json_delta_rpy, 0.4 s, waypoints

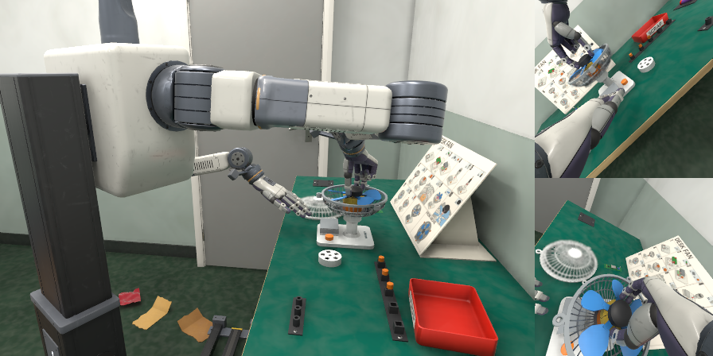R 572 -257 1028, -1 0 -100, 100 5 -1, 53, tips 15 13 124, 24 81 126, 6 81 125, -10 40 66, -22 39 59. L 475 -44 907, 3 -8 -100, -37 93 -9, 29, tips 56 -104 74, 26 -141 100, 4 -153 102, -18 -145 97, -40 -122 85. Base. Camera -334 -716 1356, 72 63 -29, 66 -76 -1

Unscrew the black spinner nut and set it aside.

{"right": {"position": {"x": 1.9, "y": 0.7, "z": 0.2}, "rotation": {"roll": -0.2, "pitch": -0.3, "yaw": -52.0}, "grip": 0.45, "thumb": {"thumb_x": 0.0, "thumb_y": 7.0, "thumb_z": 0.0}, "index": {"index_x": 0.0, "index_y": -7.0, "index_z": 0.0}, "middle": {"middle_x": 0.0, "middle_y": -8.0, "middle_z": 0.0}, "ring": {"ring_x": -0.1, "ring_y": 0.2, "ring_z": -0.3}, "little": {"little_x": 0.3, "little_y": 0.3, "little_z": -0.8}}, "left": {"position": {"x": 0.5, "y": 0.6, "z": -0.3}, "thumb": {"thumb_x": 0.1, "thumb_y": 0.1, "thumb_z": 0.0}, "index": {"index_x": 0.3, "index_y": -2.5, "index_z": -3.8}, "middle": {"middle_x": 0.1, "middle_y": -0.1, "middle_z": -0.2}, "ring": {"ring_x": 0.1, "ring_y": 0.0, "ring_z": 0.0}, "little": {"little_x": -0.3, "little_y": -0.8, "little_z": 0.4}}}
